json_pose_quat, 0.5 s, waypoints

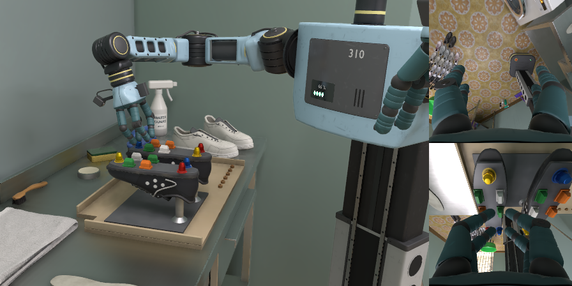R 392 -366 1119, -23 25 -94, -75 -67 0, 15, tips 18 -16 131, 19 16 131, -19 15 131, -19 -16 131. L 430 388 1312, 0 0 -100, 0 -100 0, 112, tips 19 66 131, 19 -66 131, -19 -66 131, -19 66 131. Base. Camera 850 578 1413, -56 -78 -28, -82 58 3
{"right": {"position": [0.392, -0.366, 1.119], "rotation": [0.071, -0.899, 0.403, 0.158], "gripper": 0.015, "thumb": [0.018, -0.016, 0.131], "index": [0.019, 0.016, 0.131], "middle": [-0.019, 0.015, 0.131], "ring": [-0.019, -0.016, 0.131]}, "left": {"position": [0.430, 0.388, 1.312], "rotation": [0.000, 1.000, 0.001, -0.001], "gripper": 0.112, "thumb": [0.019, 0.066, 0.131], "index": [0.019, -0.066, 0.131], "middle": [-0.019, -0.066, 0.131], "ring": [-0.019, 0.066, 0.131]}, "base": [0.000, 0.000, 0.000]}

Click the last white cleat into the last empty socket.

{"right": {"position": [0.360, -0.378, 1.162], "rotation": [0.061, -0.903, 0.404, 0.133], "gripper": 0.111, "thumb": [0.018, -0.065, 0.131], "index": [0.019, 0.065, 0.131], "middle": [-0.019, 0.065, 0.131], "ring": [-0.019, -0.065, 0.132]}, "left": {"position": [0.430, 0.387, 1.312]}}
